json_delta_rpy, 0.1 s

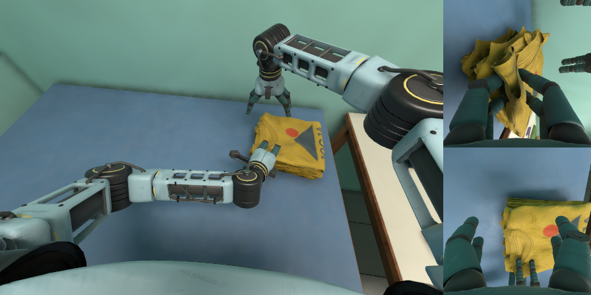R 598 -106 141, 5 -17 -98, -15 -98 16, 112, tips 19 -66 131, 19 66 131, -19 65 131, -19 -66 131. L 463 -114 84, 80 -37 -47, 43 -21 88, 1, tips 19 5 131, 19 -12 132, -19 -11 131, -19 10 131. Base. Head 6 56. Camera 124 6 590, 55 5 -83, 10 -100 0

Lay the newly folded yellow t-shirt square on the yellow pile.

{"right": {"position": {"x": -0.1, "y": 0.4, "z": 1.6}, "rotation": {"roll": 0.2, "pitch": 0.2, "yaw": 0.0}}, "left": {"grip": 0.00}}
